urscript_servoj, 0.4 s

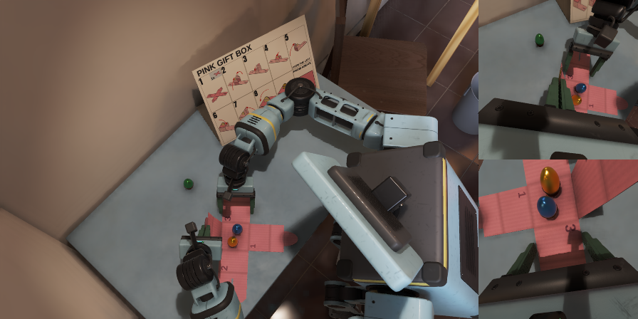R joints 118 29 -80 94 -81 74 -37, 536 -31 15, -8 46 -89, 99 17 0, 89. L joints 104 30 -44 91 -88 84 -29, 600 81 129, 11 -70 -70, -99 -15 -1, 3. Torso joints 254. Base. Camera 401 377 1321, 11 -41 -91, -98 -19 -4
servoj([2.0577, 0.5094, -1.4015, 1.6470, -1.4065, 1.2853, -0.6477]) # right
rq_move(48) # right
servoj([1.8175, 0.5165, -0.7615, 1.5813, -1.5441, 1.4668, -0.5139]) # left
rq_move(249) # left
set_torso([0.254])
set_base([0.000, 0.000, 0.0000])

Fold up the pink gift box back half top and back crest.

servoj([2.0536, 0.5110, -1.4067, 1.6540, -1.4202, 1.2760, -0.6455]) # right
rq_move(56) # right
servoj([1.7959, 0.5402, -0.7580, 1.6631, -1.5460, 1.4575, -0.4620]) # left
rq_move(255) # left
set_base([0.000, 0.000, -0.0004])
